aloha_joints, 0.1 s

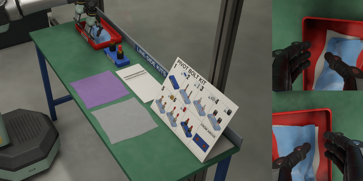R joints 98 14 -116 72 -69 14 -29, 618 -105 70, 0 0 -100, -100 3 0, 26, tips 0 -23 145, 23 21 146, 0 21 147, -23 21 146. L joints 99 8 -120 67 -67 19 -29, 623 73 70, -1 0 -100, 100 -1 -1, 26, tips 0 23 145, 23 -21 146, 0 -21 147, -23 -21 147. Torso joints 742. Base. Camera -166 -1887 1224, 40 65 -64, 85 -52 0
[1.724, 0.133, -2.089, 1.173, -1.163, 0.333, -0.510, 0.21, 0.000, 0.023, 0.145, 0.023, -0.021, 0.146, 0.000, -0.021, 0.147, -0.023, -0.021, 0.147, 1.705, 0.243, -2.023, 1.255, -1.201, 0.249, -0.513, 0.21, 0.000, -0.023, 0.145, 0.023, 0.021, 0.146, 0.000, 0.021, 0.147, -0.023, 0.021, 0.146, 0.742, 0.000, 0.000, 0.000]

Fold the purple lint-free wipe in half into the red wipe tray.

[1.725, 0.134, -2.089, 1.179, -1.161, 0.325, -0.506, 0.21, 0.000, 0.023, 0.145, 0.023, -0.021, 0.147, 0.000, -0.021, 0.147, -0.023, -0.021, 0.147, 1.705, 0.243, -2.023, 1.255, -1.202, 0.250, -0.513, 0.21, 0.000, -0.023, 0.145, 0.023, 0.021, 0.146, 0.000, 0.021, 0.147, -0.023, 0.021, 0.146, 0.743, 0.000, 0.000, 0.000]
